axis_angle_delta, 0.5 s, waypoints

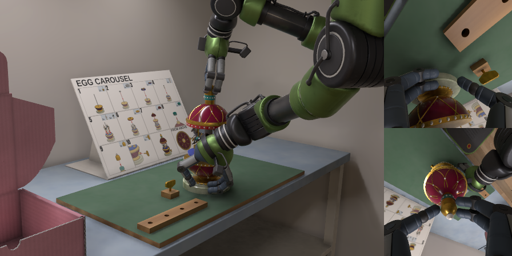R 516 27 257, 4 15 -99, -72 69 8, 26, tips 0 -22 129, 12 21 131, -12 21 131. L 485 90 32, 39 -8 -92, 69 68 23, 30, tips 0 24 130, 12 -23 130, -12 -23 131. Base. Camera -168 923 422, 62 -75 -22, -77 -64 3

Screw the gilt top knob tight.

right position: 0.1 0.1 -0.3; rotation: 0.20 0.17 -0.96 1.6; gripper: 0.3; thumb: 0.0 1.7 -0.8; index: 0.0 -1.3 -0.5; middle: 0.0 -1.4 -0.6
left position: -0.1 0.2 -0.8; rotation: 1.00 -0.03 0.07 1.0; gripper: 3.8; thumb: 0.0 0.0 0.0; index: 0.0 0.0 0.0; middle: 0.0 -1.4 0.7
base: 0.0 0.0 0.0
